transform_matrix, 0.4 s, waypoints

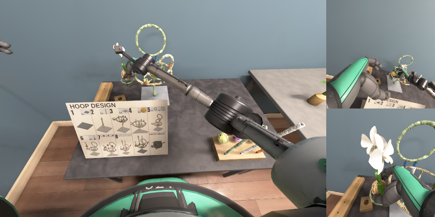R 648 155 253, 17 63 -76, 98 -14 10, 47, tips 15 16 124, 24 76 125, 6 80 125, -10 43 56, -22 42 51. L 408 382 484, 29 -80 -53, -94 -34 0, 76, tips 15 -1 124, 24 -92 125, 6 -93 125, -10 -40 66, -21 -39 60. Base. Head -4 49. Camera 106 -5 633, 61 -4 -79, -7 -100 0
right matrix: 0.048 0.985 0.166 0.648 0.766 -0.143 0.627 0.155 0.642 0.097 -0.761 0.253; gripper: 0.047; thumb: 0.015 0.016 0.124; index: 0.024 0.076 0.125; middle: 0.006 0.080 0.125; ring: -0.010 0.043 0.056; little: -0.022 0.042 0.051
left matrix: 0.181 -0.939 0.292 0.408 -0.495 -0.344 -0.798 0.382 0.850 0.000 -0.527 0.484; gripper: 0.076; thumb: 0.015 -0.001 0.124; index: 0.024 -0.092 0.125; middle: 0.006 -0.093 0.125; ring: -0.010 -0.040 0.066; little: -0.021 -0.039 0.060
base: 0.000 0.000 0.000
head: -0.067 0.852

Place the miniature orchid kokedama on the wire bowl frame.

right matrix: 0.049 0.985 0.166 0.649 0.765 -0.144 0.627 0.154 0.642 0.096 -0.761 0.242; gripper: 0.032; thumb: 0.016 0.036 0.120; index: 0.023 0.067 0.123; middle: 0.006 0.068 0.123; little: -0.021 0.042 0.050
left matrix: 0.181 -0.939 0.292 0.408 -0.496 -0.344 -0.798 0.382 0.849 0.000 -0.528 0.484
head: -0.066 0.852
